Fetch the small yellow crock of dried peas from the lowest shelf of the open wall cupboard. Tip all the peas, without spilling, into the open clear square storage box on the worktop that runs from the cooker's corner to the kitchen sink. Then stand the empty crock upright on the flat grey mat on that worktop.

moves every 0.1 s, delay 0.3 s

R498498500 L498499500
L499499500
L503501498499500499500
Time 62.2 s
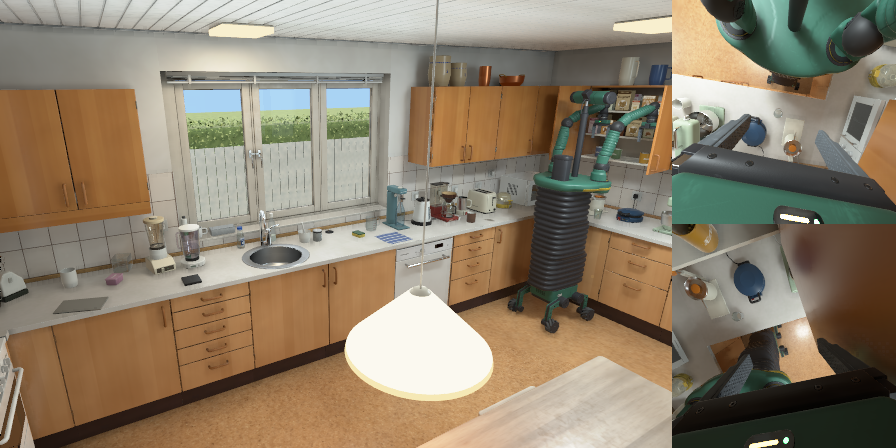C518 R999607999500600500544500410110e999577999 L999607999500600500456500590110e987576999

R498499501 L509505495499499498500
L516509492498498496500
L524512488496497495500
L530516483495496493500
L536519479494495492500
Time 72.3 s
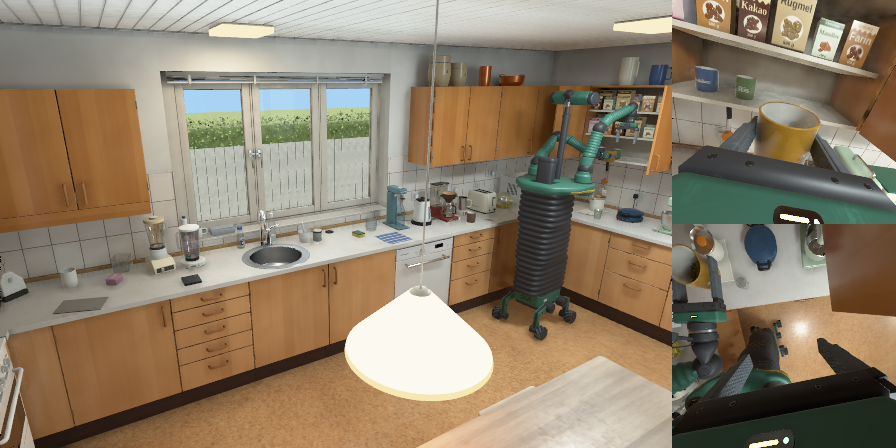C518 R999607999500600500558500419110e995577999 L999643999590514542543500410078e972604999

B435504527
B432503528
B431503529
B430504530
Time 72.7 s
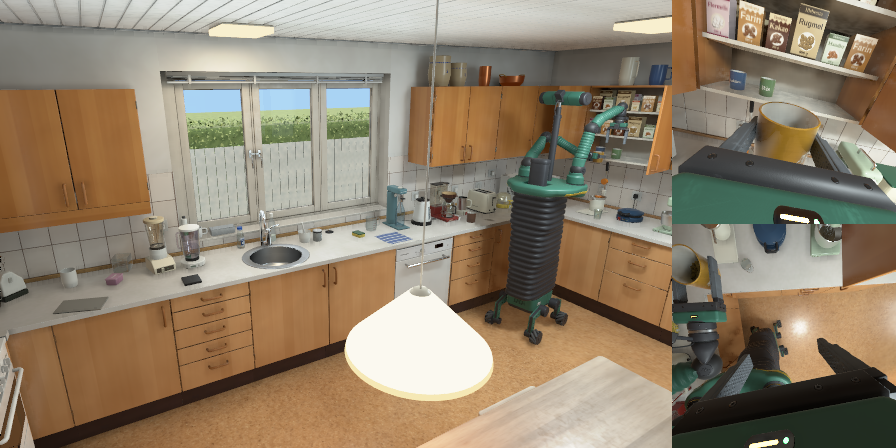C518 R999607999500600500565500424110e974577999 L999643999586514549550500413078e942604999

B429504530
B428504530
B427504530
B426504531
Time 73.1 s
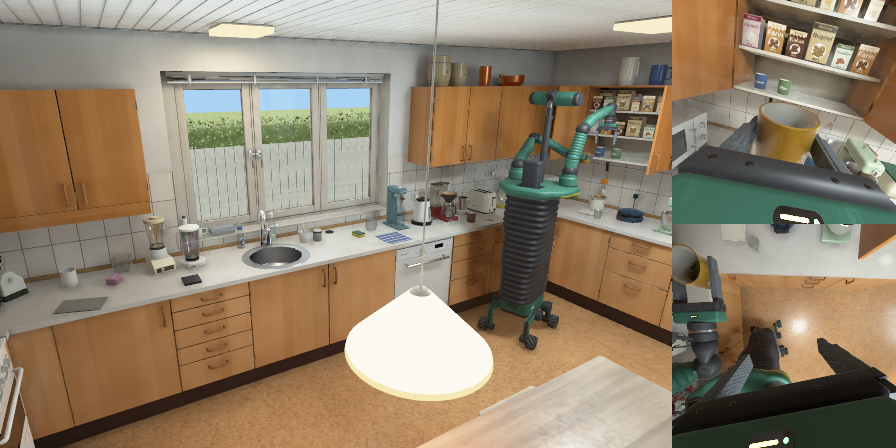C518 R999607999500600500571500430110e951577999 L999643999581514557557500418078e910604999

B426503531
B427504531
B427504531
B427504530
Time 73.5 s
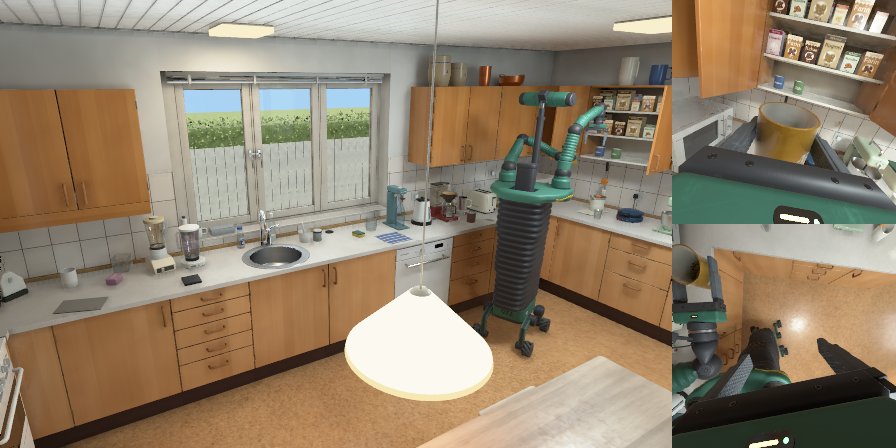C518 R991607999500600500577500436110e929577999 L995643999576514563564500423078e877604999

B428504530
B429504530
B429503530
B430503529
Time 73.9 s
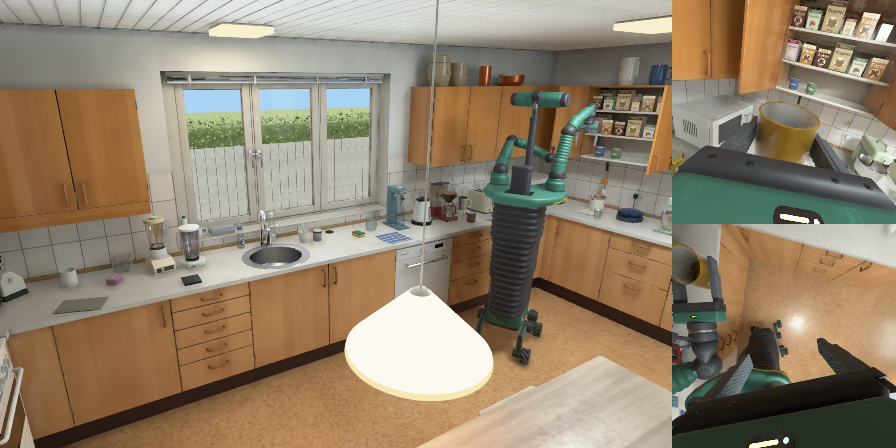C518 R963607999500600500583500445110e908577999 L959643999569514571572500431078e847604999

B432504528
B434504528
B436503527
B438503526
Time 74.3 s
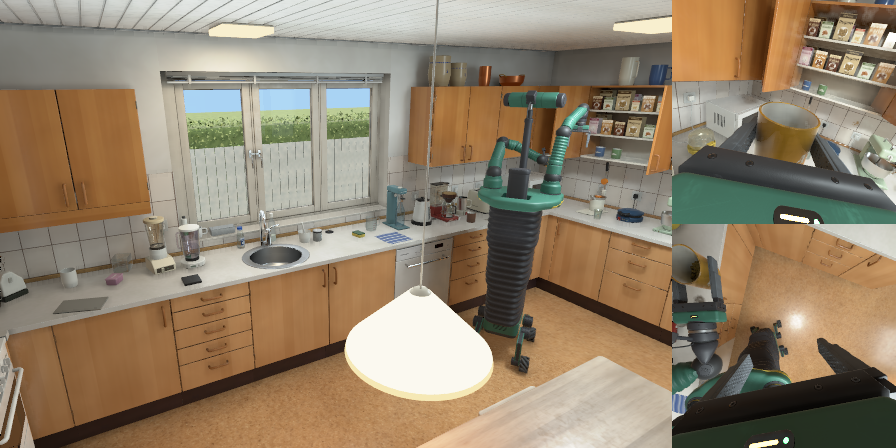C518 R944607999500600500588500452110e890577999 L934643999563514577577500437078e820604999

B440504525
B442504524
B444503523
B447503522
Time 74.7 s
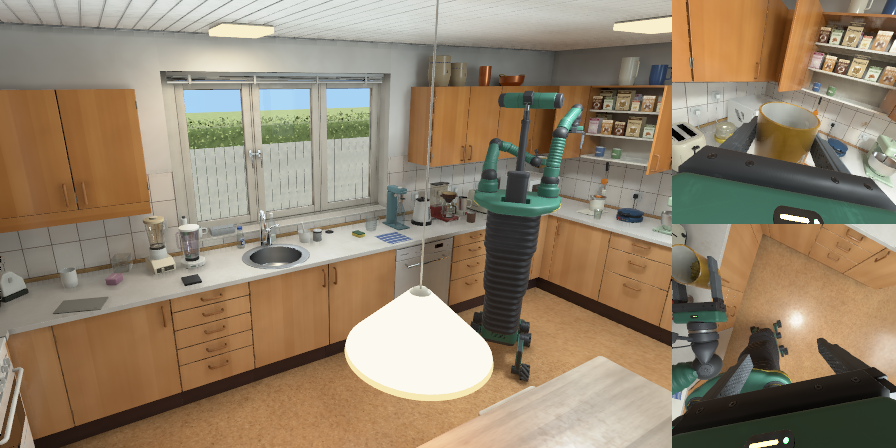C518 R922607999500600500592500460110e875577983 L905643999555514582583500445078e798604999

B451503521
B454503520
B456502518
B459502517
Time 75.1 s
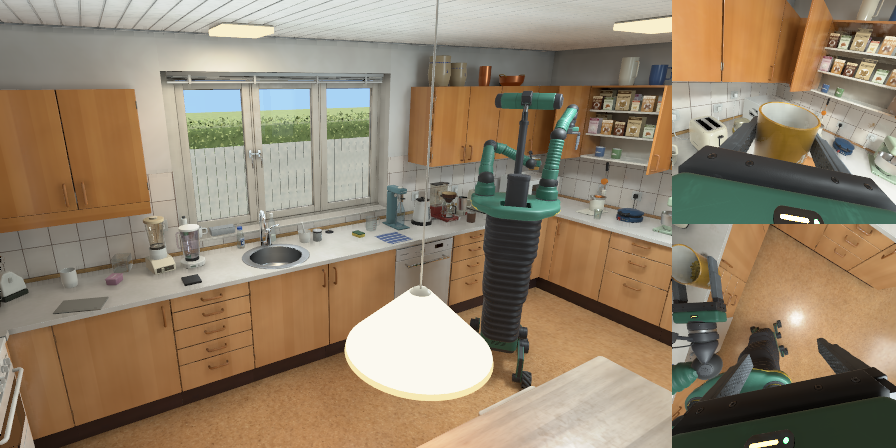C518 R907607999500600500594500467110e864577965 L885643999549514586587500451078e781604999

B463503516
B467503514
B470502512
B474502511
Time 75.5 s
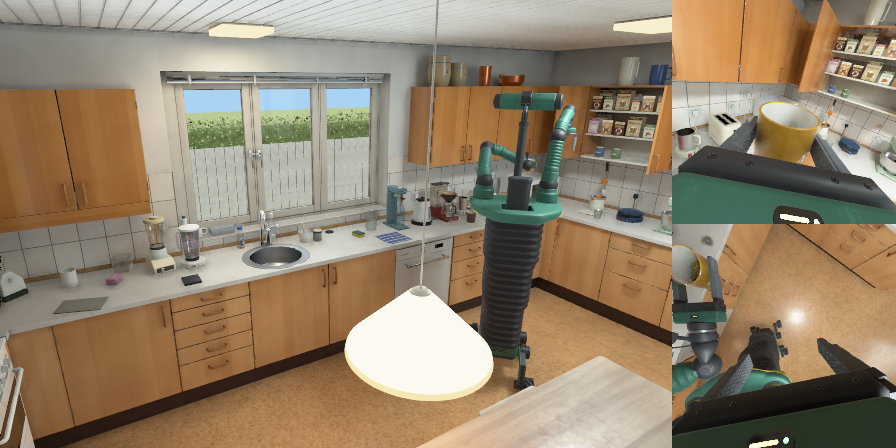C518 R896607999500600500596500473110e856577950 L870643999544514589590500456078e768604999

B478502509
B481501508
B485501507
B489501505
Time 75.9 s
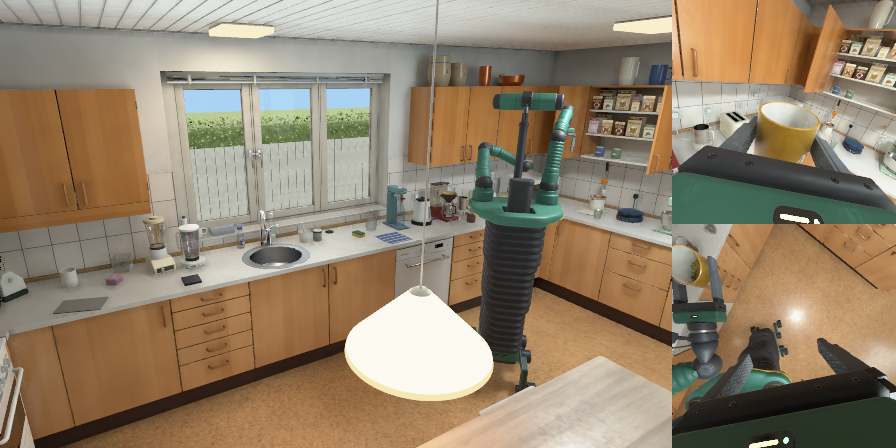C518 R888607997500600500597500477110e850577940 L860643999540514591591500460078e760604999

B493500502
hold
B499501501
B499504502
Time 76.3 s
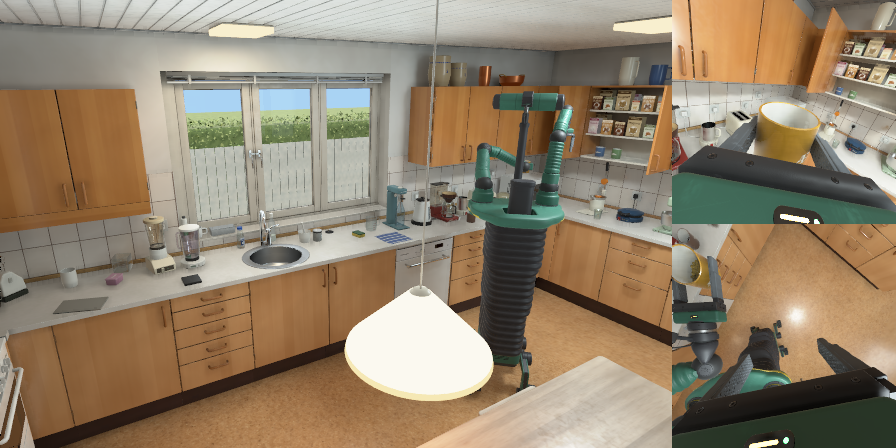C518 R885607992500600500598500479110e848577935 L855643999538514591592500462078e756604999

B498508502
B498511503
B497514504
B495517504
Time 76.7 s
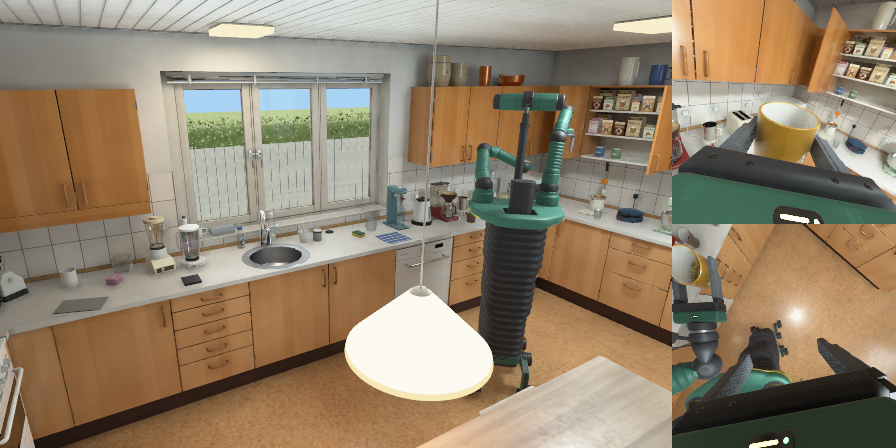C518 R885608992500600500598500479110e847577934 L854644999538514592592500462078e755604999

B494520505
B493523507
B492527508
B492530508
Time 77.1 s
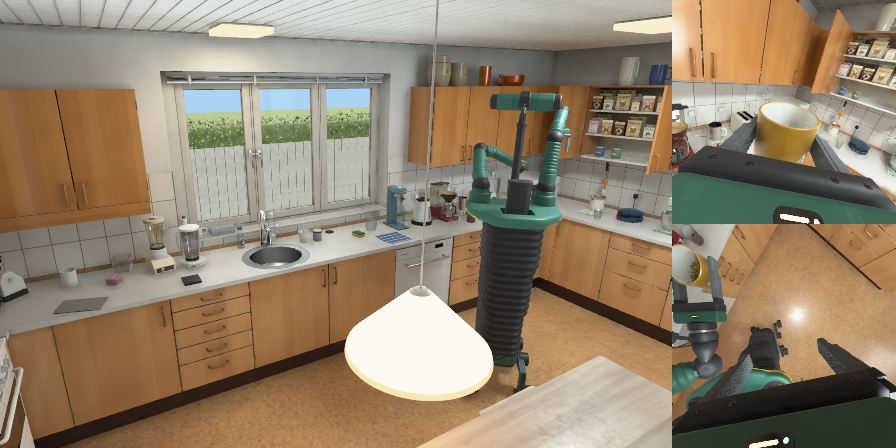C518 R877607993500600500598500480110e840577934 L846643999537514592593500463078e747604999

B491532509
B490535510
B489538511
B488541512
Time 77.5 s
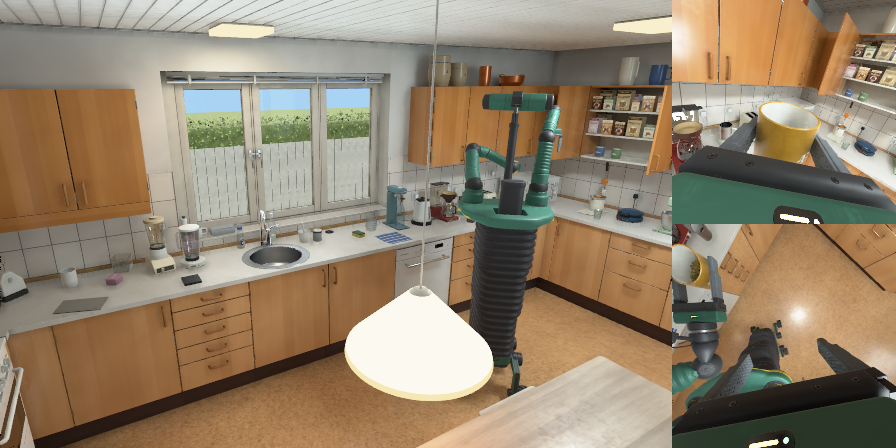C518 R863607994500600500598500482110e828577934 L830643999535514593594500465078e733604998

B487544512
B487546513
B486549514
B485551515
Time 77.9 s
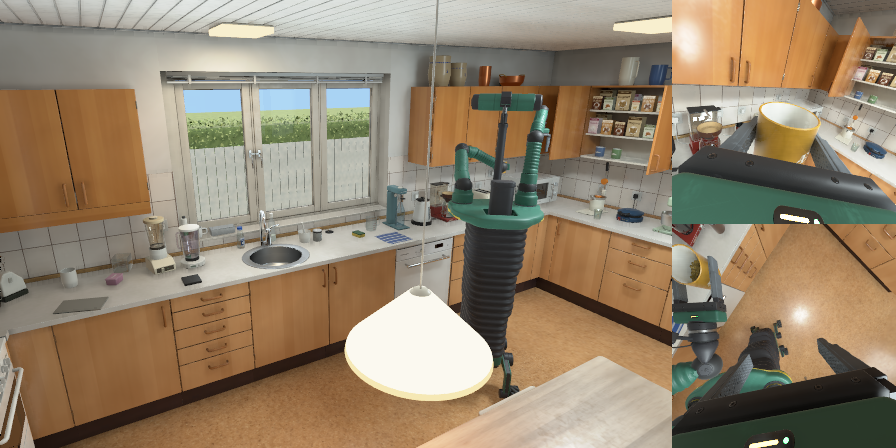C518 R843607995500600500599500486110e809577934 L808643999531514594595500468078e713604994

B485553515
B484555515
B483557516
B483559517
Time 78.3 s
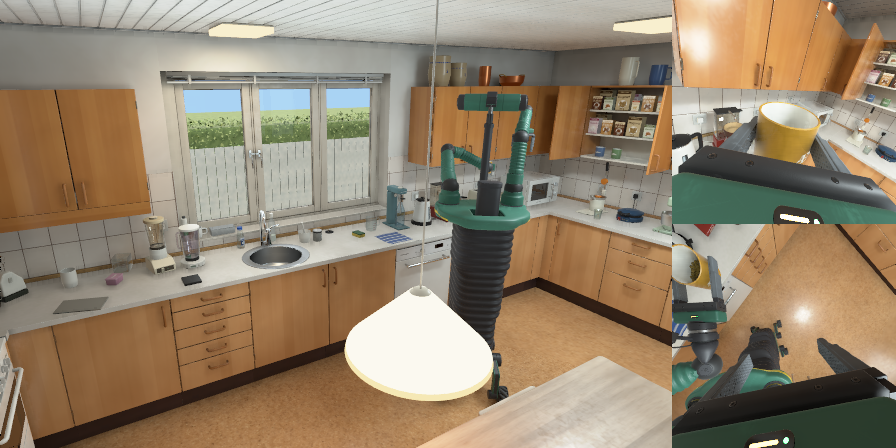C518 R816607996500600500599500490110e786577933 L779643999527514595596500472078e687604989

B482561518
B481563518
B481564518
B481565518
